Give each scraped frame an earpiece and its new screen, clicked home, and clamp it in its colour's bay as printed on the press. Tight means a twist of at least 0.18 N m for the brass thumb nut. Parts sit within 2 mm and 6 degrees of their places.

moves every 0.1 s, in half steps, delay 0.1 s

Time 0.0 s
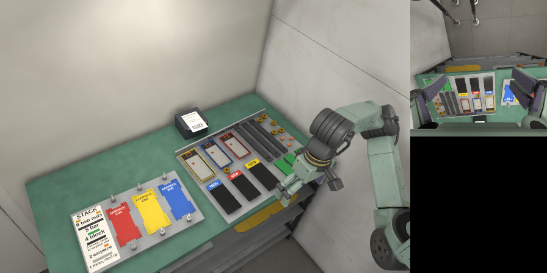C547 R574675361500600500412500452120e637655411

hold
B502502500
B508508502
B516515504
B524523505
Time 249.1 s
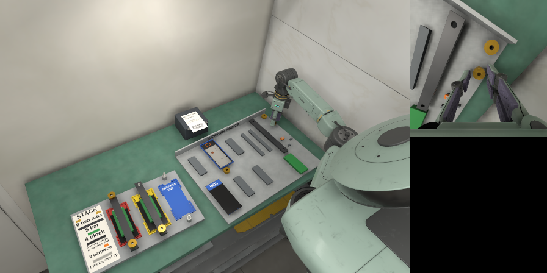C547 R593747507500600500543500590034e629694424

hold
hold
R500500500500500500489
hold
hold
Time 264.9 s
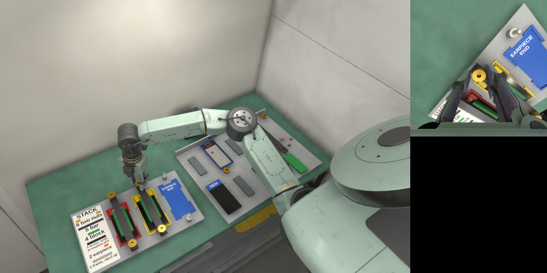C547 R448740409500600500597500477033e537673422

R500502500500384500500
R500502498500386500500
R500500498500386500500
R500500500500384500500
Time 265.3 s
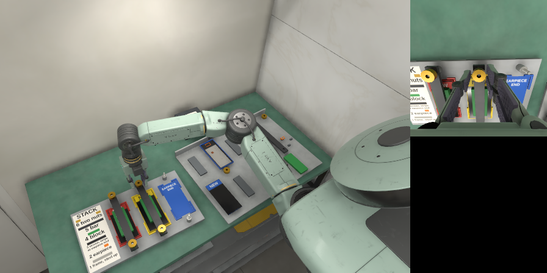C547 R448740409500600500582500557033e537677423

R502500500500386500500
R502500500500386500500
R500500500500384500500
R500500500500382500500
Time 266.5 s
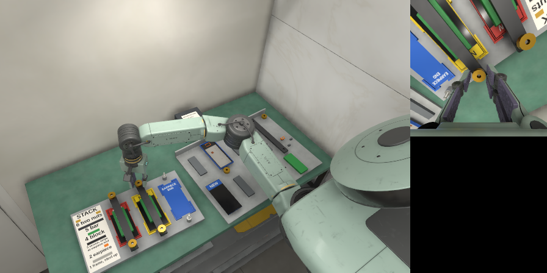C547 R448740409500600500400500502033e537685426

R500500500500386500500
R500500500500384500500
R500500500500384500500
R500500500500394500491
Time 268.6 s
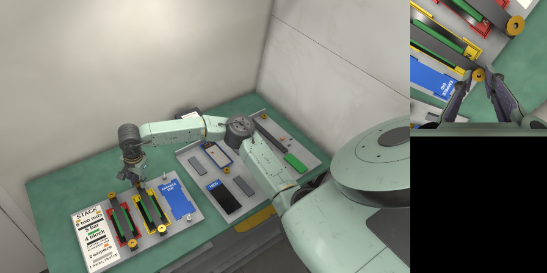C547 R448740409500600500415500553026e537685425

R500502500500614500500
R498502500500614500500
R498502500498616500500
R498502500500616500500
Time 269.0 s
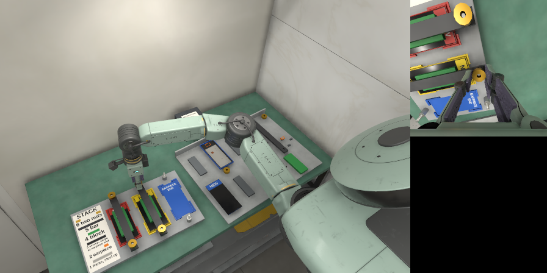C547 R448740409500600500481500598026e537682425

R498500500500616500500
R498500500500616500500
R500500500500614500500
R500500500500616500500
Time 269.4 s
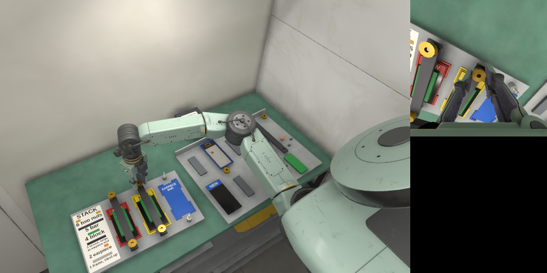C547 R448740409500600500561500580026e537679424

R500500500500614500500
R500500500500616500500
R500500500500614500500
R500500502500616500500
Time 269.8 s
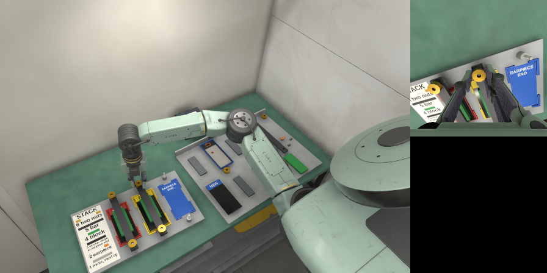C547 R448740409500600500600500509026e537676423

R500500502500614500500
R500500500500614500500
R500500500500610500507
R500500500500572500500
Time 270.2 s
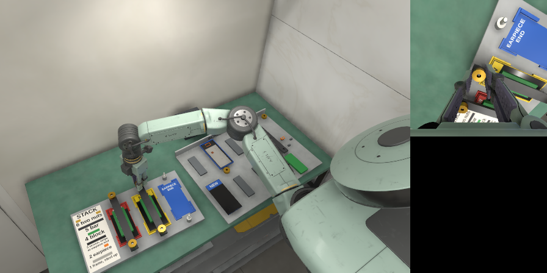C547 R448740409500600500574500433026e537671422

R500500500500520500500
R500500500500460500500
R500500500500412500500
R500500500500390500500
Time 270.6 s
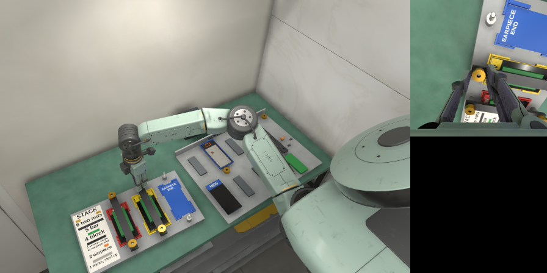C547 R448740409500600500574500432033e537670421

R500500500500384500500
R500500500500384500500
R500500500500384500500
R500502500500384500500
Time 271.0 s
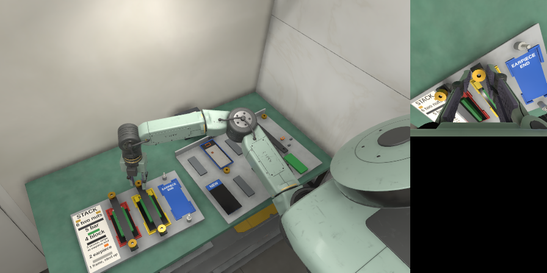C547 R448740409500600500600500509033e537674423

R500500500500386500500
R500500500502384500500
R500500498502384500500
R502500498500384500500
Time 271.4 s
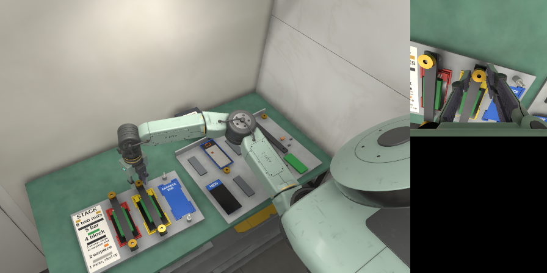C547 R448740409500600500560500580033e537678424

R502502500500386500500
R500500502500386500500
R500500500500384500500
R500500498500386500500
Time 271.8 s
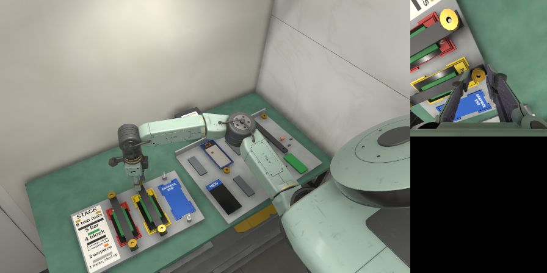C547 R448740409500600500481500598033e537681425

R500500500500388500500
R500500500500384500500
R500500500500386500500
R500500500500386500500
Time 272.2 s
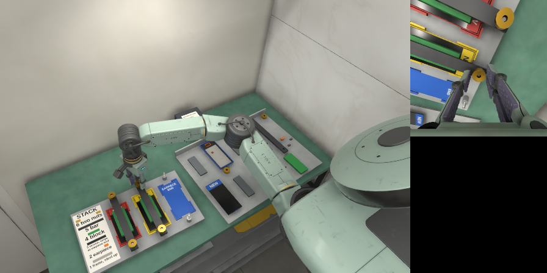C547 R448740409500600500415500553033e537684425

R500500502500384500500
R500500500500384500500
R500500500500384500500
R500500500500386500500
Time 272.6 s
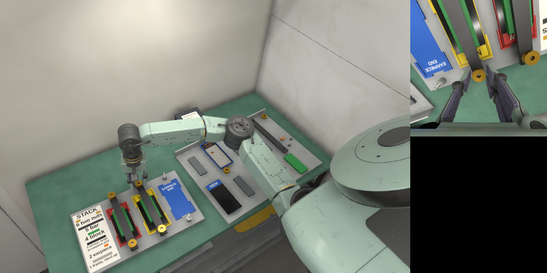C547 R448740409500600500404500472033e537686426

R500502502500386500500
R500500502502386500500
R500500500500392500491
R500500498500430500500
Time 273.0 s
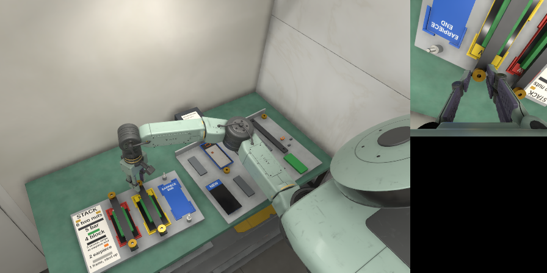C547 R448740409500600500456500410033e537688426

R500500500500472500500
R500500500500494500500
hold
hold
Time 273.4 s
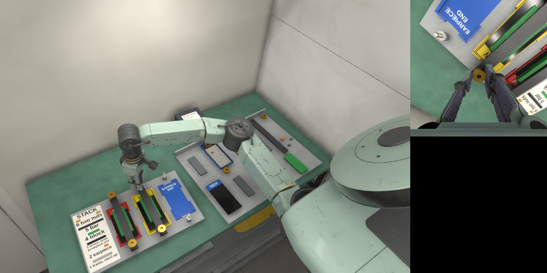C547 R448740409500600500476500403026e537688426

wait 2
R500500500500546500500
R500500500500594500500
R500500500500614500500
R500500500500616500500e502498500
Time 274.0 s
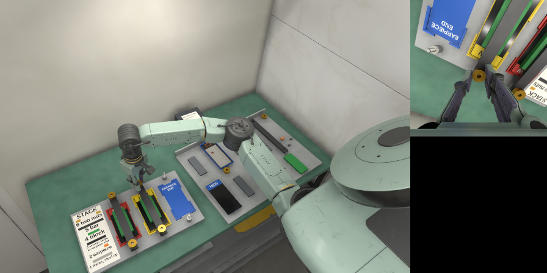C547 R448740409500600500438500421026e537688426

R500500500500616500500
R500500500500616500500
R500500500500614500500
R500500500500616500500
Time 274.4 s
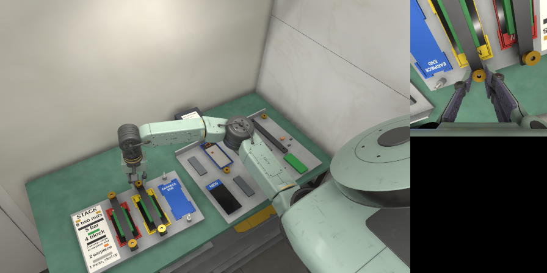C547 R448740409500600500400500492026e537687426

R500500500500616500500
R500500500500616500500
R500500500500618500500
R500500500500618500500
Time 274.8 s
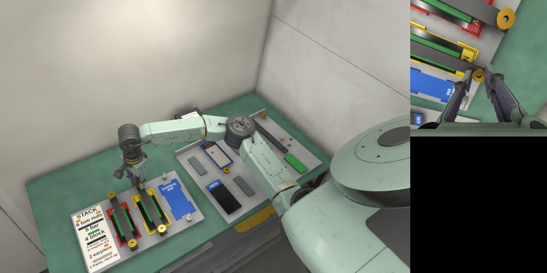C547 R448740409500600500427500568026e537684425

R500500500500616498500
R500500500500616498500
R500500500500614500500
R500500500500616500500
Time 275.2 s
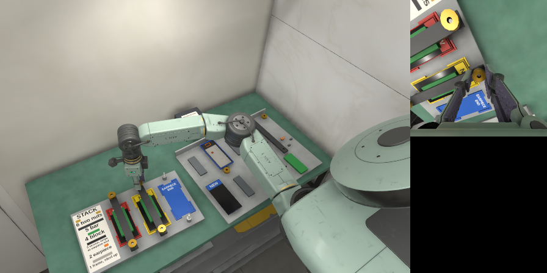C547 R448740409500600500503500600026e537682425

R500500500500614500500
R500500500500614498500
R500500500500616500500
R500500500500616500500
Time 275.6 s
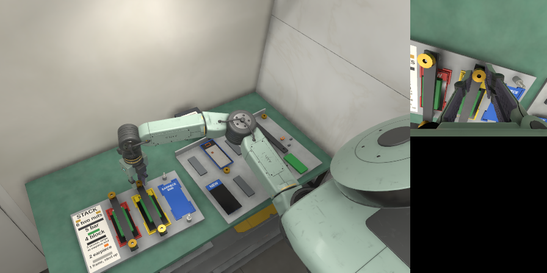C547 R448740409500600500576500565026e537678424

R500500500500614500500
R500500500500616498500
R500500500500616498500
R500500500500616500500e499486494
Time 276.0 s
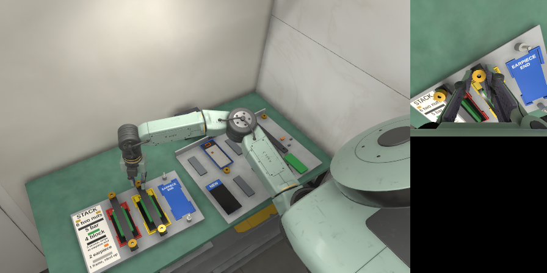C547 R448740409500600500599500489026e537674423

R500500500500616500500
R500500500500606500507
R500500500500572500500
R500500500500522500500
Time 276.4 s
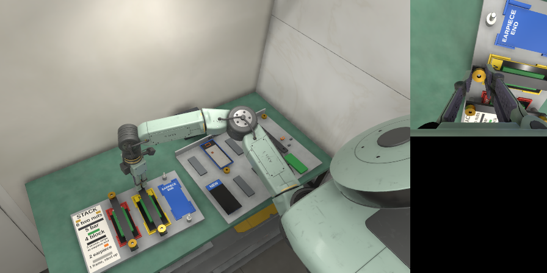C547 R448740409500600500562500422026e537671421

R500500500500460500500
R500500500500412500500
R500500498500388500500
R500500500500386500500
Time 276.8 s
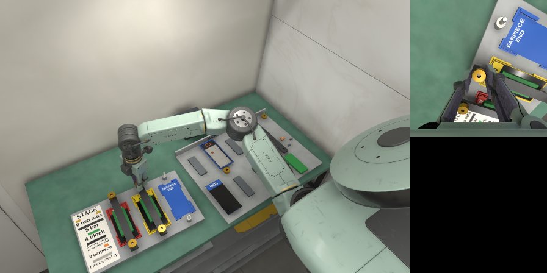C547 R448740409500600500586500449032e537672422

R500500500500386500500
R500500500500386500500
R500500500500384500500
R500500500500386500500
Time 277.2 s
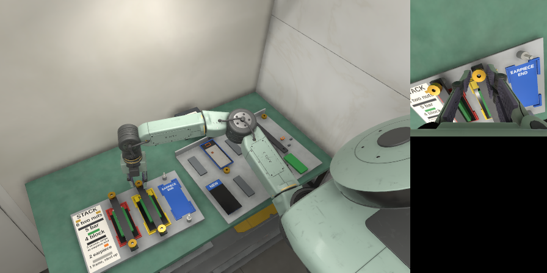C547 R448740409500600500596500528033e537676423

R500502500500388500500
R500500498500386500500
R500500500500386500500
R500500500500384500500
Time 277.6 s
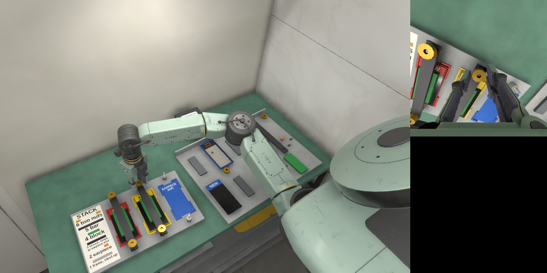C547 R448740409500600500545500589033e537679424

R500500500500386500500
R502500500500386500500
R502500500500384500500
R500500500500386500500
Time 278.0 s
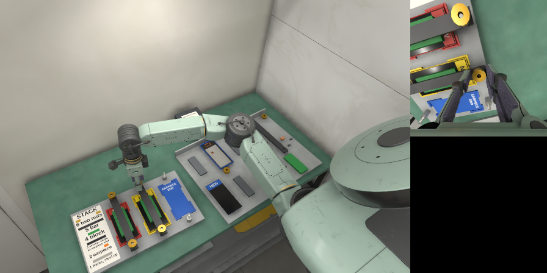C547 R448740409500600500464500593033e537682425

R500500500500386500500
R500500500500384500500
R500500500500388500500
R500500500500386500500
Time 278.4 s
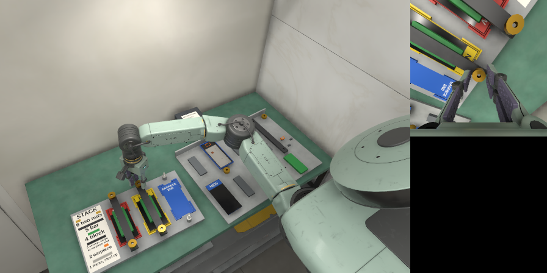C547 R448740409500600500407500537033e537685425

R500500500500386500500
R500500500500388500500
R500500500500386500500
R500500502500384500500
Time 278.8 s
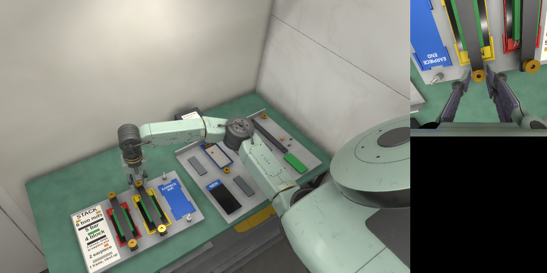C547 R448740409500600500410500457033e537687426

R500500502500386500500
R500500500500392500491
R500500500500430500500
R500500500500470500500
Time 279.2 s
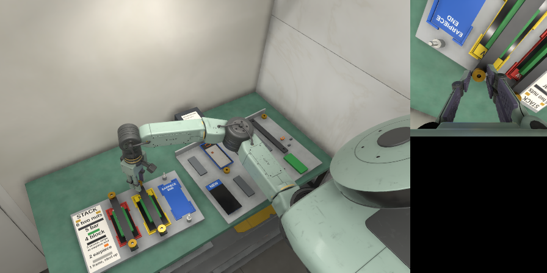C547 R448740409500600500466500406031e537689426

hold
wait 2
R500502500500500500497
hold
hold
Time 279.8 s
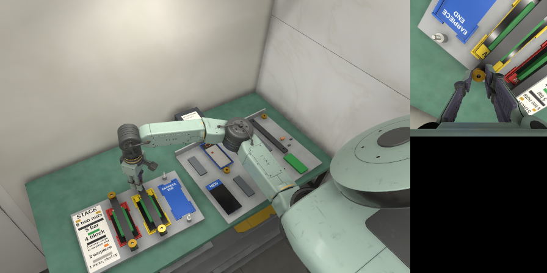C547 R448740409500600500471500404026e536689426

R500500502500544500500
R500500500500588500500
R500500500500606500500
R500500500500608500500
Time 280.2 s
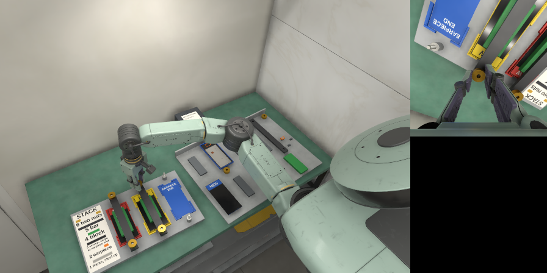C547 R448740409500600500445500417026e537688426

R500500500500606500500
R500500500500608500500e500498500
R500500500500610500500
R500500500500608500500
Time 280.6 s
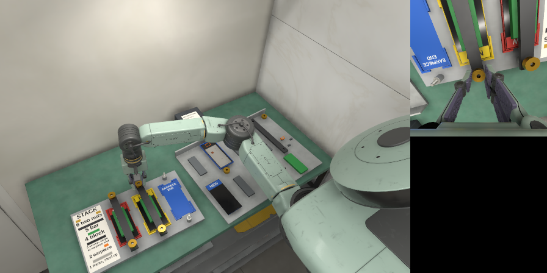C547 R448740409500600500402500480026e537687426

R500500500500608498500
R500500500500608498500
R500500500500610500500
R500500498500608500500
